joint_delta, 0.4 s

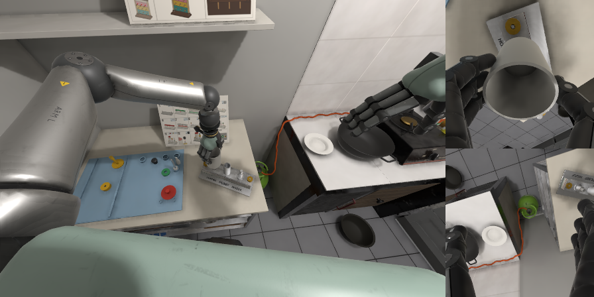R joints 170 46 -146 116 -84 47 46, 410 -344 1360, 0 0 -100, 0 100 0, 126, tips 0 -75 145, 23 74 147, 0 74 147, -23 74 147. L joints 99 20 -115 96 -67 6 -54, 526 95 1018, 0 0 -100, 79 -61 0, 70, tips 0 45 145, 23 -36 146, 0 -42 147, -23 -38 147. Torso joints 884. Base. Camera 129 6 1602, 60 6 -80, 10 -99 0

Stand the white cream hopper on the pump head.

Rt500500500i500500500m500500500r500500500 L494499497496504495497485t500487499i500505499m500512499r500507499 B500500500
